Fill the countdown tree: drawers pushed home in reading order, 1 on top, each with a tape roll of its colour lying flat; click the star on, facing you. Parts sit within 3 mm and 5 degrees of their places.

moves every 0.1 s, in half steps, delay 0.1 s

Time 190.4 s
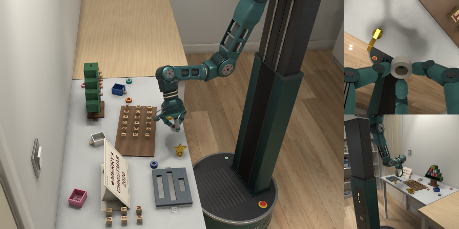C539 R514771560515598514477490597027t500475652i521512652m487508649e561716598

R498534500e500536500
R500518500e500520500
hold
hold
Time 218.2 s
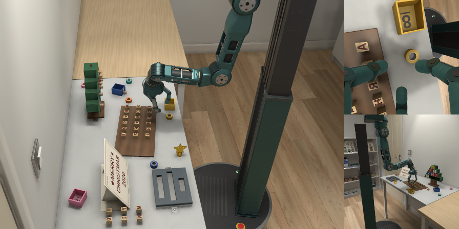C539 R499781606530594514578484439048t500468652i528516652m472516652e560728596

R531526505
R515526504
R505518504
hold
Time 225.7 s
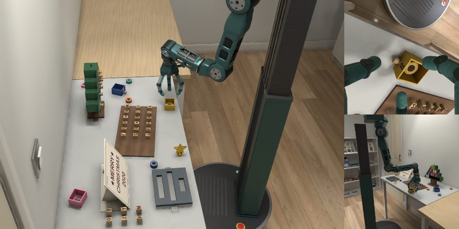C539 R508786639507595469507469405069t500457653i537521652m463521653e561728605

R500536490t500505500i496497500m505497500
R501530487t500505500
R500518493t500505500i496497500m504497500
Rt500503499m503498499
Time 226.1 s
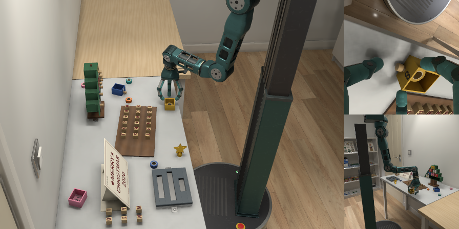C539 R508794638502594466503466406061t500462653i534520653m467519653e562728604

Rt500507498i491495498m510494497
Rt500510497i487492496m514492495
Rt500513496i481489493m519489493
Rt500510496i480488492m520489492
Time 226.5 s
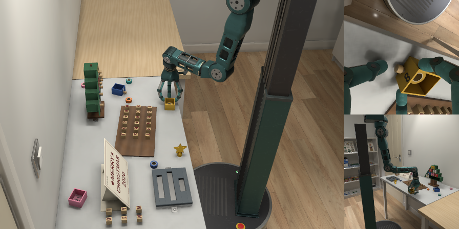C539 R508795638502594466503466406051t500470651i532518652m470517652e562728604

Rt500506498
hold
Rt500500501
Rt500498501i482490493m517490493
Rt500497501i483490494m516491494
Rt500497501i485491495m515491495
Rm514492495
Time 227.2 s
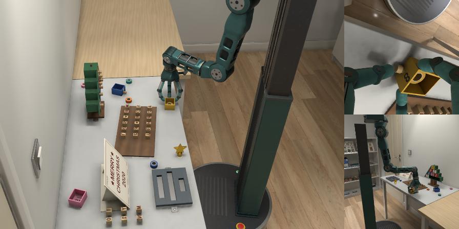C539 R508795638502594466503466406045t500477648i531518652m471517652e562728604

Rm515491495
R500498500t500501500i484491494m516491494
R500482500
R499466498
R485452493500512500500t500499499
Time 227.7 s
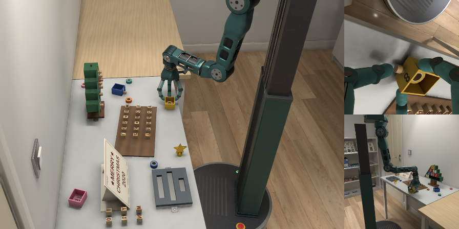C539 R508792638501594467503467406045t500477649i531518652m471517652e562728604

R466444488498524501500t500499500i485491495m515492495
R444444481498540501500t500498500m514492495
R427452474497550500500t500502500i482490493m518490493
R416468470499556498500t500503499i481489492m519489492
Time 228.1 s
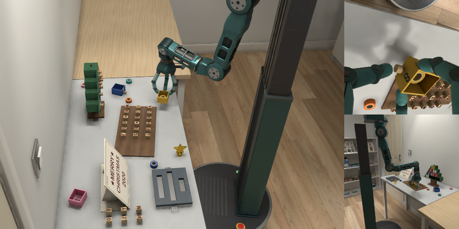C539 R499781635493594467482466408046t500476649i531518652m471517652e558727605

R412482468499558498500t500503499i480489492
R414492466500558500500i481489493
R414496466500558500500t500499500i483490493m517490493
R414498464498560501500t500498501i484491494m516491494
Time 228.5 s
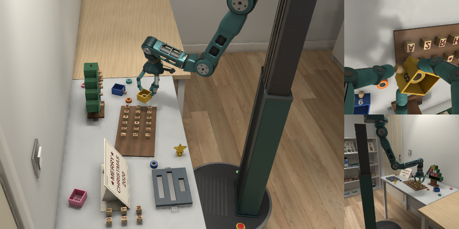C539 R480777628481594473445466423044t500479648i531518652m471517652e545724608

R414500464498560501500t500498501i484491495
R418498463500558500500
R423494462498556501500i483490494
R432488465498552507500i483490494
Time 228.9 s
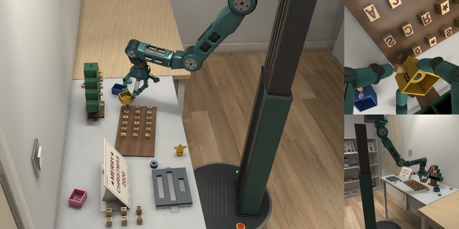C539 R461777620471594483418466454045t500477649i531518652m471517652e530717608

R444482471497546510500i484491494
R457482479497534510500
R467486485497520510500
R473490490498508507500
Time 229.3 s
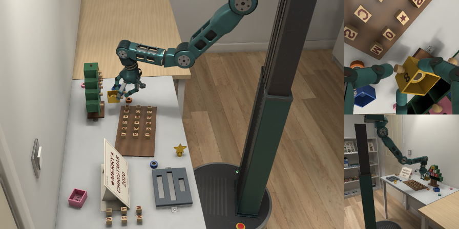C539 R450774614462592492410461481045t500477649i531518652m471517652e522712606

R479496495
R487498499
R494498499
hold
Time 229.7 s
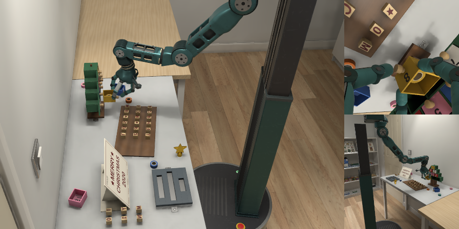C539 R446773613460591492411459483045t500477649i531518652m471517652e519710606

hold
hold
hold
R495506504498494511500
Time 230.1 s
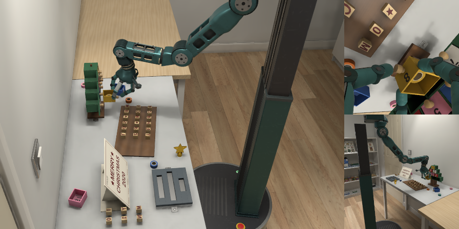C539 R446773613460591492411459482045t500477649i531518652m471517652e519710605

R490512507495488521500
R490510507496490515500
R492502503
R492502503
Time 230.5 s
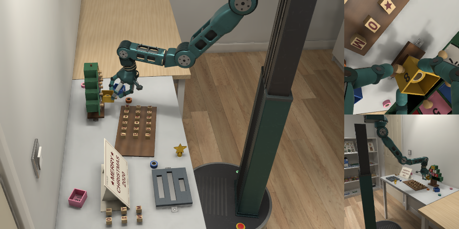C539 R444774614452587487416450478045t500477649i531518652m471517652e522713606

R492506503
R492500499502504493500
R487490492504510485500
R481486487504514482500
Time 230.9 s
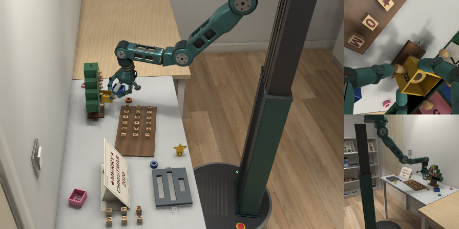C539 R442775614454588489414453479045t500477649i531518652m471517652e520711607

R476488488503514483500
R476492490502510486500
R480492493501504492500
R489496495
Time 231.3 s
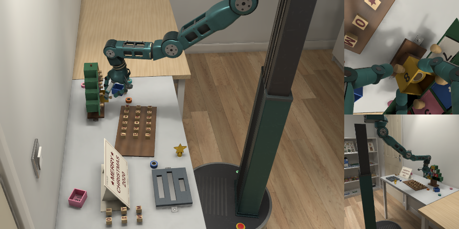C539 R438772612464593495408463486045t500477649i531518652m471517652e508700606

hold
hold
hold
R500500500
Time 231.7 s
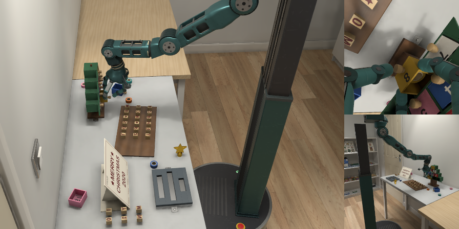C539 R437772612464593495408464486045t500477649i531518652m471517652e505697605

hold
Rt500498500i486492495m514492495
Rt500491502i494496498m505497498
Rt500484503i503502500m496503500
Rt500483503i506503500m492504500
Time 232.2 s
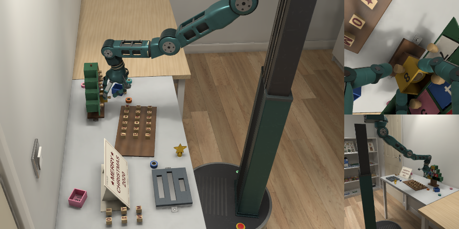C539 R437772612464593495408464486048t500474649i531518652m471517652e505697605

Ri506503501m493504501
hold
Ri501501500m498501500
hold
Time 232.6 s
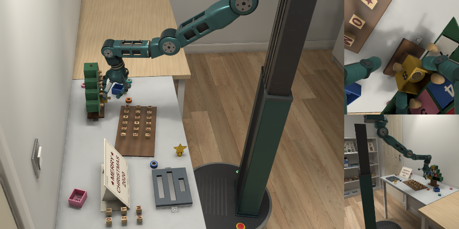C539 R437772612464593495408464486070t500457652i537522653m463522653e505697605

R508502501
R520506503500498503500
R534514500503496508500
R549528492504490512500
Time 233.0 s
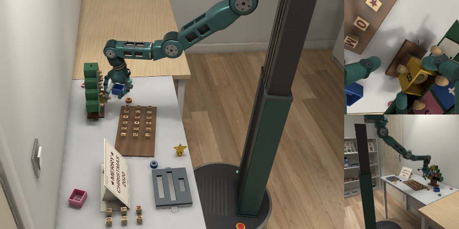C539 R440773612463593494409462485070t500457652i537521652m462522652e508700605

R550534481505486516500
R540532473505486521500
R524522472504488519500
R508514474502490513500
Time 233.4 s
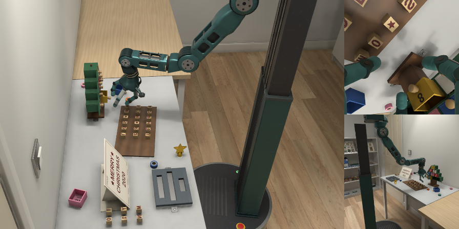C539 R449779608452587494416452475070t500457652i537521652m462522652e525715602

R491502481502494506500
R477492489
R469488495
R465494496
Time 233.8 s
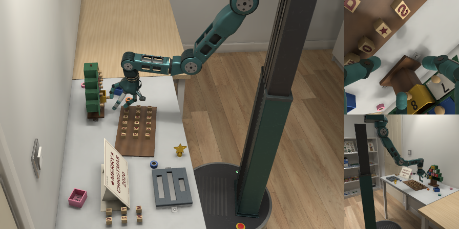C539 R446779604448585493419449472070t500457652i537521652m463522652e528717600

R470498497
R480498497
R489500498
R492500499
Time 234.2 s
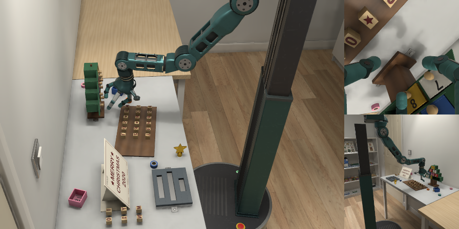C539 R441779604449586493419449472070t500457652i537521652m463522652e522713600

hold
hold
R498500501
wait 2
R511500502m499501501
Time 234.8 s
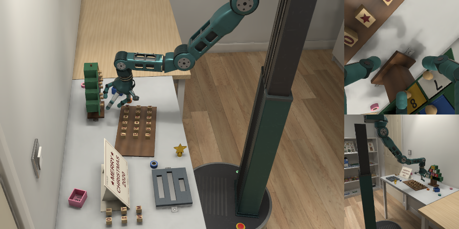C539 R440779604449586493419449472069t500457652i537521652m464521652e520712600

R524500502t500502500i498499500m502499501
R536500496501490502500t500508500i496498500m504498500
R545496484502476503500t500505500m505497500
R552496462505454506500t500505500i496498500m505497500
